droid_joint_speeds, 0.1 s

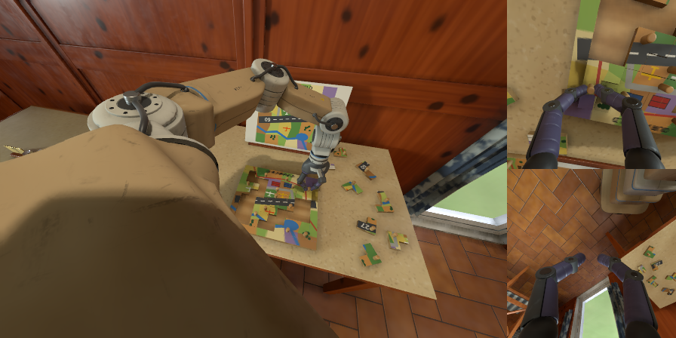R joints 142 50 -121 121 -84 32 64, 320 -342 318, 0 0 -100, 0 100 0, 18, tips 0 -17 146, 0 17 147. L joints 82 30 -106 71 -66 7 103, 430 270 38, -6 -12 -99, -87 49 -1, 6, tips 0 11 146, 0 -12 146. Torso joints 531. Base. Head 59 51. Camera 58 65 615, 32 54 -78, 86 -51 0

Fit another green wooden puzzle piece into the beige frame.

[0.00, 0.00, 0.00, 0.00, 0.00, 0.00, 0.00, 0.86, 0.000, 0.000, 0.000, 0.000, 0.000, 0.000, -0.04, -0.09, -0.04, -0.10, 0.03, -0.07, 0.00, 1.00, 0.000, 0.000, 0.000, 0.000, 0.000, 0.000, 0.000, 0.000, 0.000, 0.00, 0.00, 0.00]
